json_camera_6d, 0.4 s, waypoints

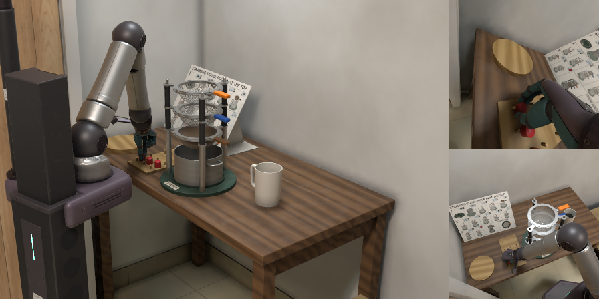R -311 21 2418, -1 93 37, 0 -37 93, 19, tips 15 30 125, 23 64 126, 7 63 126, -10 40 66, -21 39 59. Base. Camera 937, 1 -93 -36
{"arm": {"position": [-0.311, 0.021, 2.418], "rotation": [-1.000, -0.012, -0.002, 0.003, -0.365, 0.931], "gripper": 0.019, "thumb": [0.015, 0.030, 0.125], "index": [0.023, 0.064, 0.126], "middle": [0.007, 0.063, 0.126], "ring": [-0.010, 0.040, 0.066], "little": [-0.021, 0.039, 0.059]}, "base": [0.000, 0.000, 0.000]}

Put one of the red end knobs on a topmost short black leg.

{"arm": {"position": [-0.310, 0.001, 2.411], "rotation": [-1.000, -0.012, -0.002, 0.003, -0.365, 0.931], "gripper": 0.002, "thumb": [0.016, 0.039, 0.123], "index": [0.023, 0.059, 0.124], "middle": [0.007, 0.059, 0.124], "ring": [-0.010, 0.040, 0.062], "little": [-0.021, 0.039, 0.056]}, "base": [0.000, 0.000, 0.000]}
